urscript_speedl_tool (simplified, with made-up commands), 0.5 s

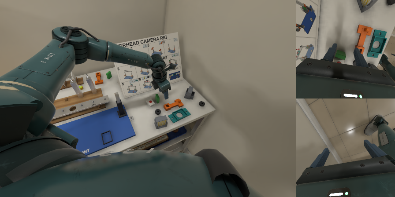R 366 898 -135, 1 100 0, -97 1 -26, 110. L 85 483 464, 24 97 10, 41 0 -91, 54. Base. Head 26 49. Camera 1327, 0 75 66, 100 0 0

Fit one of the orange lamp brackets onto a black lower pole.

right: speedl(in_tool([0.000, 0.000, 0.000, 0.00, 0.00, 0.00]), a=5)
right: rq_move(0)
left: speedl(in_tool([-0.020, 0.073, 0.016, 0.01, 0.00, -0.02]), a=5)
left: rq_move(130)
set_base([0.000, 0.000, 0.000])
set_head([0.00, 0.00])
